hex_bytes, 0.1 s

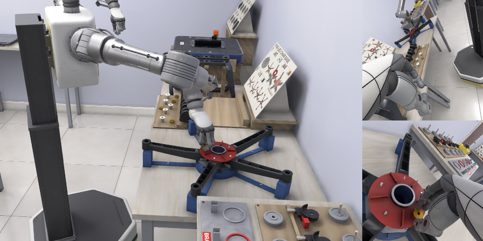R 118 736 1225, -1 100 0, 44 1 -90, 26, tips 15 30 134, 26 72 135, 7 72 135, -11 43 71. L -361 528 2119, 0 100 0, -54 0 84, 4, tips 17 -36 122, 19 -66 124, 7 -47 80, -11 -43 71. Base. Camera 1620, 2 46 89, 100 -4 0

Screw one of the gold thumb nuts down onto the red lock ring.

7FD7FB8008027FB543BF9800800800800800800800800800800800800800800800800800800F6F800800800800800800800800800800800800800800800
